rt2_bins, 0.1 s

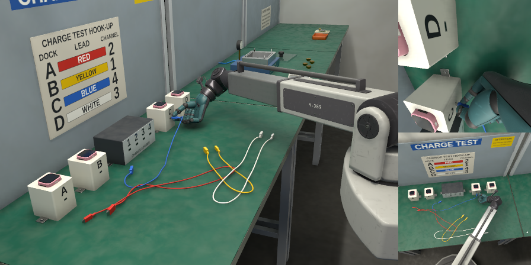R 666 -479 48, 80 59 -4, -4 -1 -100, 0, tips 17 42 121, 16 58 121, 7 32 70, -8 29 64, -17 31 57. Base. Camera 344 895 590, 15 -90 -40, -99 -15 -3

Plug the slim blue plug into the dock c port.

0 128 128 128 128 128 128 255 128 128 128 128 128 128 128 128 128 128 128 128 128 128 128 128 128 128
